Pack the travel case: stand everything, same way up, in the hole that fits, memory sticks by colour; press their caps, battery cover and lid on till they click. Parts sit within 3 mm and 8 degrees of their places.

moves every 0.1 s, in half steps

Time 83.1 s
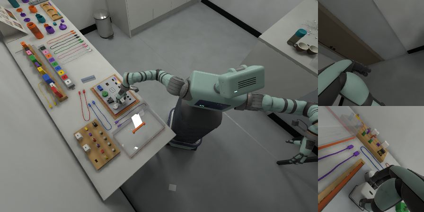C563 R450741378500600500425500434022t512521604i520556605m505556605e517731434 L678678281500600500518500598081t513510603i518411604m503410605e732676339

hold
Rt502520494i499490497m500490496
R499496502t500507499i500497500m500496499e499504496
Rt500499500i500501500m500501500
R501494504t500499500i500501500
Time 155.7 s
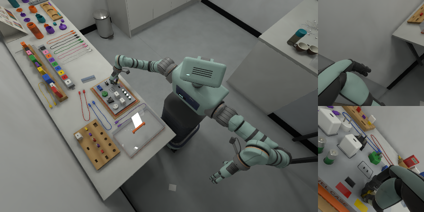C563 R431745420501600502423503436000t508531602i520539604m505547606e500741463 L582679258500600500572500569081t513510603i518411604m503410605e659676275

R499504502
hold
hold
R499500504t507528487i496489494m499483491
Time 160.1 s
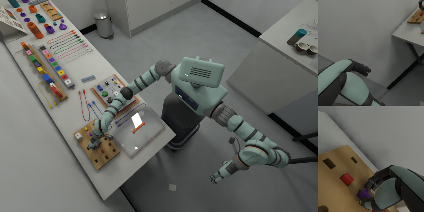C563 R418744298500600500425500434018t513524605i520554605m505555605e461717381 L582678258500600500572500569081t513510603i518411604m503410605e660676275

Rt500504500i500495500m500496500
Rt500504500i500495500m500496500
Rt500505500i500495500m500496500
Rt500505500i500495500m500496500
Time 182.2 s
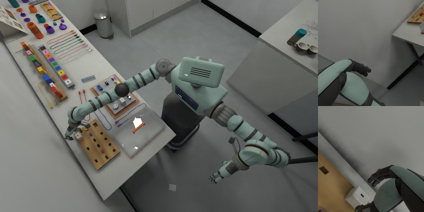C563 R386735312500600500426500432048t513509604i520570605m506571605e457700377 L582678259500600500572500569081t513510603i518411604m503410605e660676275

R503524503500492500500m500495500
R501528504t500505500i500495500m500495500
R501522504i500495500m500495500
R503514503t500503500i500495500m500496500
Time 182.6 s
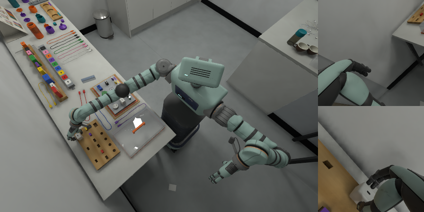C563 R385741312500600500428500430037t513515604i520563605m506565605e457700376 L581678259500600500572500569081t513510603i518411604m503410605e660676275

R505506503t500504500i500495500m500496500
Ri500495500m500496500
Rt500503500i500495500m500496500
Rt500503500i500495500m500496500
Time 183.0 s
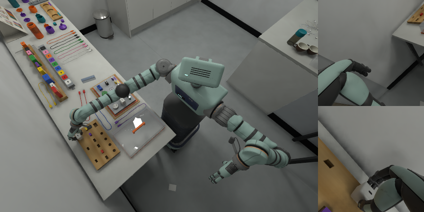C563 R386742312500600500428500430028t513518604i520558605m506560605e457701376 L581678259500600500572500569081t513510603i518411604m503410605e660676275

Rt500503500i500495500m500496500
Rt500499500i500501500m500496500
Ri500501500m500496500
Rm500496500
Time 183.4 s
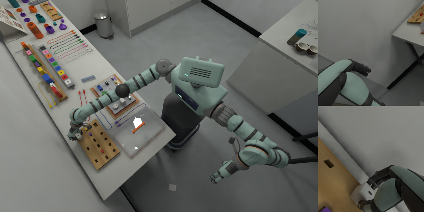C563 R386742312500600500428500430027t513517604i520557605m506556605e457701376 L581678259500600500572500569081t513510603i518411604m503410605e660676275

Rt500505500i500497500m500499500
Rt501512498i499494499m500498499
R503494503t501518496i499491498m499495498
R503476505t502525492i498488496m499489495
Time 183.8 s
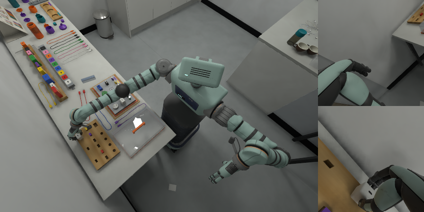C563 R386741312500600500428500430023t513520604i520556606m505556605e457701376 L581678259500600500572500569081t513510603i518411604m503410605e660676275

R504456509t502525492i498486496m499488495
R512442526t503526491i498485495m499486494
R522438550
R533446581m500488495
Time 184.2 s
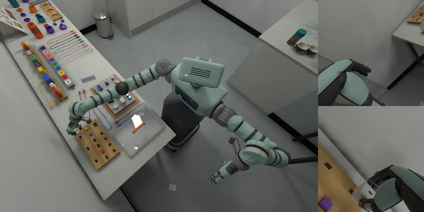C563 R389729319500600500428500430022t513520604i520555605m504555605e455705383 L582678258500600500572500569081t513510603i518411604m503410605e660677275

R541458603500502498500
R545468613
R545476615
R547482614
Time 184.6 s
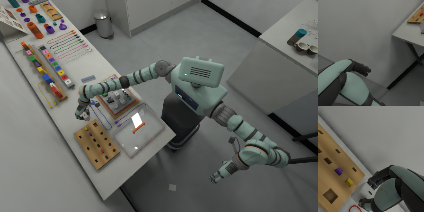C563 R399723343499600499428499431022t513520604i520555605m506555605e454718404 L581678259500600500572500569081t513510603i518411604m503410605e660676275

R548486616501502498500
R548490616
R548494616
R546496617500502498500
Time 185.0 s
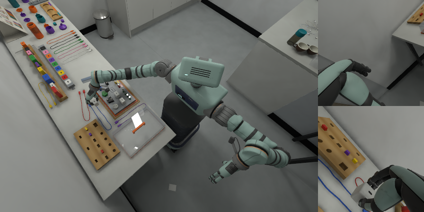C563 R409722368499600499427499432022t513520604i520555605m506555605e458723428 L581678259500600500572500569081t513510603i518411604m503410605e660676275

R546500617
R547506614e549514595
R547512612e559522583
R546524610501502498500e568530570
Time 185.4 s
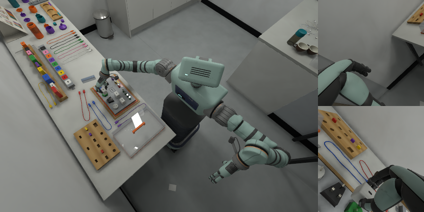C563 R419724392499600499426498433022t513520604i520555605m506555605e470727449 L581678259500600500572500569081t513510603i518411604m503410605e660676275

R543534603e575536556
R530544573e565540530
R518546543e547538507
R508530519e525522500
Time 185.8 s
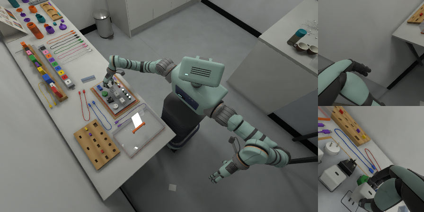C563 R425734406500600499426499433022t513520604i520555605m506555605e484736457 L581678259500600500572500569081t513510603i518411604m503410605e660676275

Re506504499
R501498504
R503496503502502500500
hold
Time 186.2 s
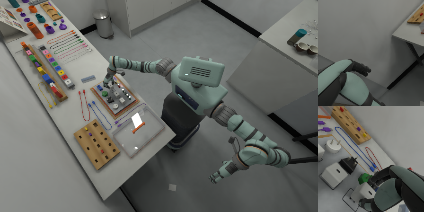C563 R425734406500600500425500434022t513520604i520555605m506555605e485737457 L581678259500600500572500569081t513510603i518411604m503410605e660676275

R500498502500500500500
hold
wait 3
R502496500
R500496498
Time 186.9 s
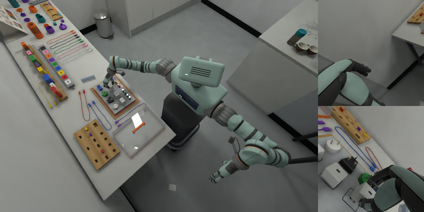C563 R425734406500600500425500434022t513520604i520555605m506555605e485737457 L581678259500600500572500569081t513510603i518411604m503410605e660676275

hold
hold
hold
R502504501498498499500
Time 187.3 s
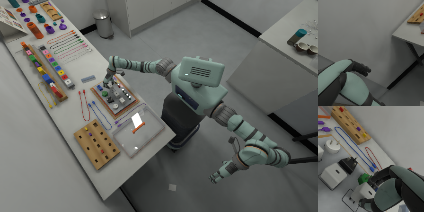C563 R425734406500600500425500433022t513520604i520555605m506555605e485737457 L581678259500600500572500569081t513510603i518411604m503410605e660676275

R504510501
R504512499
R502512500
R500512502
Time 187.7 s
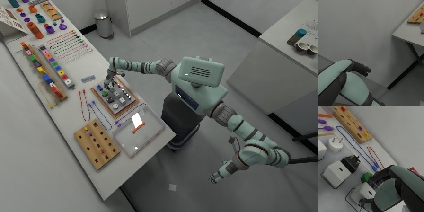C563 R425737406501600499426500433022t513520604i520555605m506555605e487739456 L581678259500600500572500569081t513510603i518411604m503410605e660676275

R502512501
R502512501e507514488
R500510502e505514486
Rt502527490
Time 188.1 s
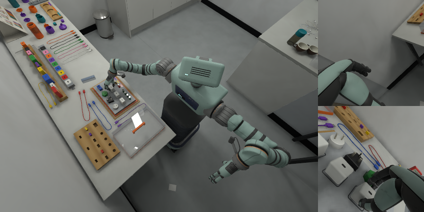C563 R425741406501600499426500433022t513520604i520555605m506555605e489742454 L581678259500600500572500569081t513510603i518411604m503410605e660676275

R502500500
hold
hold
hold
Re499484523
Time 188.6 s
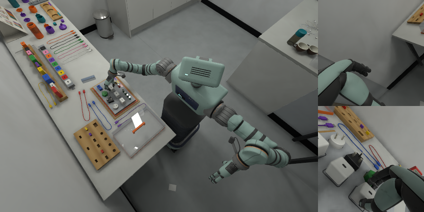C563 R425741406501600499426500433022t512520604i520555605m506555605e489742454 L581678259500600500572500569081t513510603i518411604m503410605e660676275

Re500466545
Re501460547
hold
Re498490511
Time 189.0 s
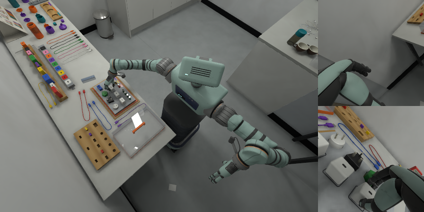C563 R425741406501600499426500433022t512520604i520555605m506555605e489735462 L581678259500600500572500569081t513510603i518411604m503410605e660676275

hold
hold
hold
R500496502t502523493i499488497m499489496
Rt501510498i499495499m500495499
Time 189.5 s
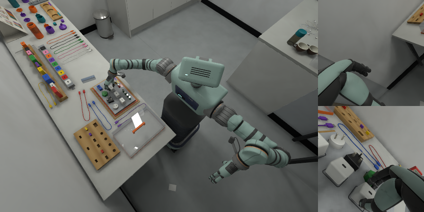C563 R425740406501600499426500433022t512520604i520555606m505555605e489735463 L581678259500600500572500569081t513510603i518411604m503410605e660676275

R503494503t500499500i499500500m500501500
Rt500499500i500501500
R503494503t500499500i500502500m500502500
Rt500499500i500502500m500502500
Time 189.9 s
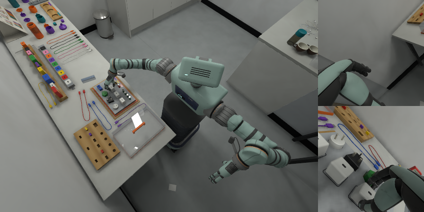C563 R425740406501600499426500433027t512518605i520557606m506558605e489734463 L581678259500600500572500569081t513510603i518411604m503410605e660676275

R502492501t500496500i500505500m500504500
R502488500t501493500i500509500m500508500
R501472496t501495500
R501456487
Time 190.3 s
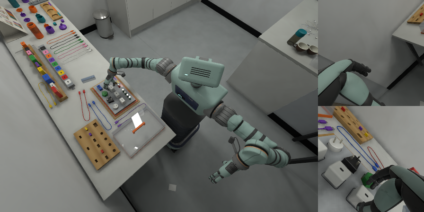C563 R425736405501600499426500433040t513512605i520566606m506565605e487732464 L581678259500600500572500569081t513510603i518411604m503410605e660676275

R503452458
R503458423e440464473
R502470395e429468453
R502480378e426468437
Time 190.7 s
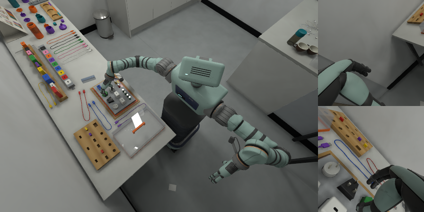C563 R426728387501600500426501433041t513512605i520567606m506566605e475723459 L581678259500600500572500569081t513510603i518411604m503410605e660676275

R503488372e428476422
R503492372e435486406
R502498370498500500500e444496394
R504502370e456504383
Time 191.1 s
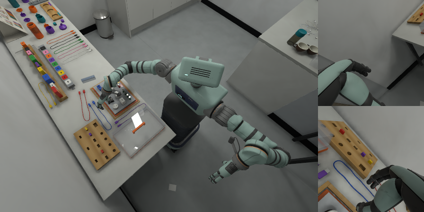C563 R425728358501600500425501433041t513512605i520567606m506566605e460719440 L581678259500600500572500569081t513510603i518411604m503410605e660676275

R504504370e471510377
R504506368499500502500e482510373
R504508368e495506372
R506510369e503504374
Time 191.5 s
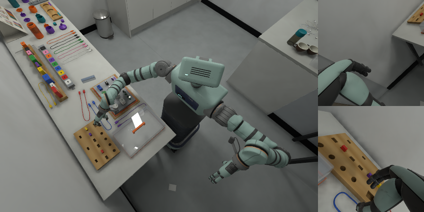C563 R425730329501600500425501434041t513512605i520567606m506566605e455720413 L581678259500600500572500569081t513510603i518411604m503410605e660676275

R506512369
R504516370
R505520372
R504524378
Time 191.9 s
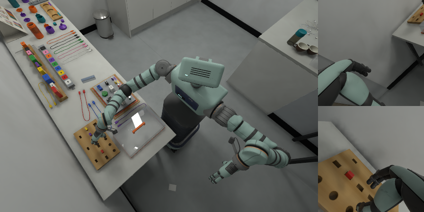C563 R425735301501600501425501434041t513512605i520567606m506566605e458717387 L581678258500600500572500569081t513510603i518411604m503410605e660676275

R504530404499500502500
R505530435
R505518468
hold
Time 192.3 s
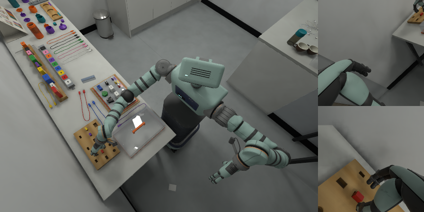C563 R426740289500600501425501434041t513512605i520567606m506566605e463713374 L582679258500600500572500569081t513510603i518411604m503410605e660676275

hold
R500498502
hold
hold
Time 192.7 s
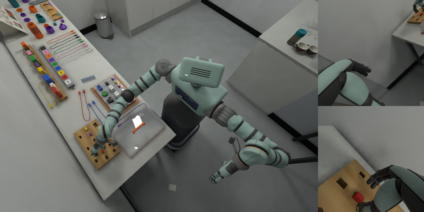C563 R426740289500600500425500434041t513512605i520567606m506566605e463713374 L582678258500600500572500569081t513510603i518411604m503410605e660676275

R503504503t500504500i500497500m500497500
R505512503500502500500t500506500i500494500m500495500
R503516503t500506500i500494500m500495500
R501520504t500505500i500493500m500495500
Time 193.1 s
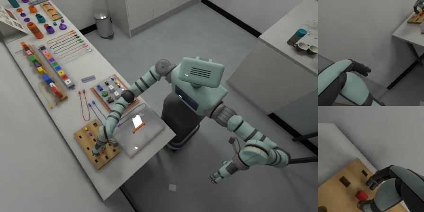C563 R426743289500600500424500434031t513518605i520561606m506561605e464715374 L582678259500600500572500569081t513510603i518411604m503410605e660676275

R501516504t500504500i500493500m500495500
R501510504t500504500i500493500m500495500
R500504502t500504500i500493500m500495500
Rt500505500i500493500m500495500
